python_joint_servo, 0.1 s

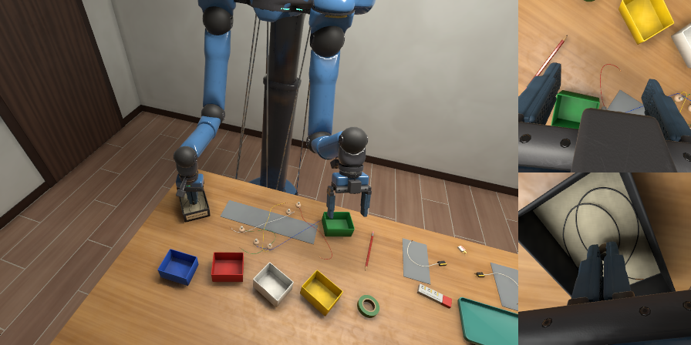R joints -14 19 82 0 -102 168, 538 -102 34, 0 0 -100, 44 -90 0, 7. L joints 29 16 119 0 -108 -1, 506 457 222, 39 23 -89, 48 -88 -1, 94. Torso joints 695. Camera 1126 418 909, -67 -28 -69, -41 91 3
right.servo_j([-0.245, 0.336, 1.439, -0.004, -1.778, 2.935])
right.gripper.move(0.007)
left.servo_j([0.514, 0.286, 2.074, -0.004, -1.889, -0.018])
left.gripper.move(0.094)
torso.move(0.695)

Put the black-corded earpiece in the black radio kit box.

right.servo_j([-0.245, 0.338, 1.436, -0.003, -1.778, 2.936])
right.gripper.move(0.017)
